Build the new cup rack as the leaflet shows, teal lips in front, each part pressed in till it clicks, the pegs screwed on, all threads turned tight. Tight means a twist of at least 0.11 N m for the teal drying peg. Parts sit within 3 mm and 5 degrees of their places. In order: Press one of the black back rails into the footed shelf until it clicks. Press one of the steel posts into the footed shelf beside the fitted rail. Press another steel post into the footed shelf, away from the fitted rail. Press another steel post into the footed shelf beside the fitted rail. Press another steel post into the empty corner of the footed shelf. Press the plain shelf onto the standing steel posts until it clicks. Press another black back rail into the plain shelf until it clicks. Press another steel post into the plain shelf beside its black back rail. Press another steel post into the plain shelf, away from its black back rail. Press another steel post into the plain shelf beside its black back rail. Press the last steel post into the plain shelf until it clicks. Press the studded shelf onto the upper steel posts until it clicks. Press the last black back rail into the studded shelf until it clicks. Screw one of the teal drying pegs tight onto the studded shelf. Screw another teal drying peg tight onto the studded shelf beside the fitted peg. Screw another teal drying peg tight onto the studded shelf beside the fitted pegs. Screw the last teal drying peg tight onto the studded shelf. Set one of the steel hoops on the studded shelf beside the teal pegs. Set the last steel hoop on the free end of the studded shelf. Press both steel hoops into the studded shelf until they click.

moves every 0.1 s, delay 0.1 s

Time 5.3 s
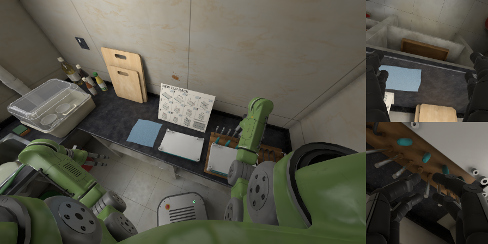C555 R601662344510599503406511469017t518483647i518516646m482516647r482484647e564622275 L386661306503597522401500512126t518574647i518426647m482426647r482574647e439634250

hold
hold
hold
hold
hold
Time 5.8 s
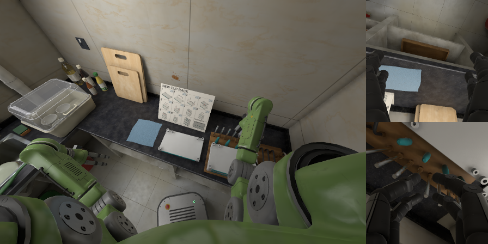C555 R601663345510599503406511469017t518483647i518516646m482516647r482484647e565622275 L386662307503598522401500512126t518574647i518426647m482426647r482574647e438634250

R509504487500504500500
R518510476500508500500
R527517465500513500500
R533521459500516500500
R538523455500518500500
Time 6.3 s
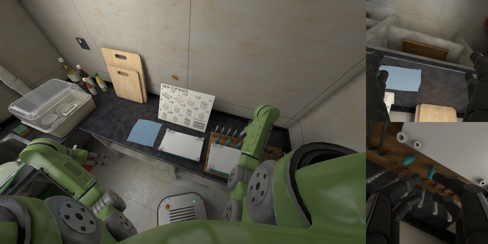C555 R609668335510599502402510482017t518483647i518516646m482516647r482484647e565625271 L386662307503597522401500512126t518574647i518426647m482426647r482574647e439634251

R539523454500518500500
R538524454500519500500
R537525456500519500500
R534526459499517499500
R529526464499516499500
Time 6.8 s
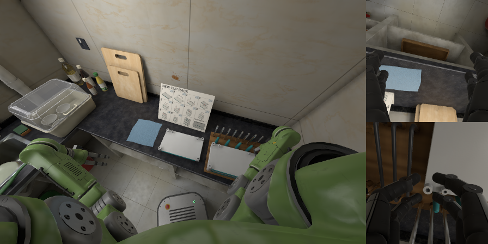C555 R628681312509600499402509515017t518483647i518516646m482516647r482484647e565631262 L386662307503597522401500512126t518574647i518426647m482426647r482574647e438634251

R520522473500512499500
R513515482500508499500
R506508490499504499500
hold
hold
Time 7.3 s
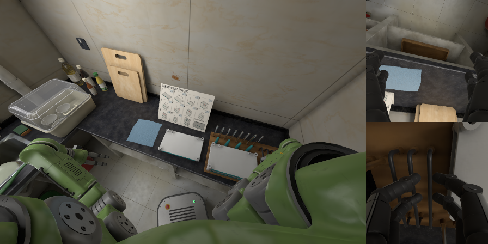C555 R636689301510599497405510530017t518483647i518516646m482516647r482484647e566634260 L386662307503597522401500512126t518574647i518426647m482426647r482574647e438634251

hold
R499504502
R499509503
R499511502
R500511501
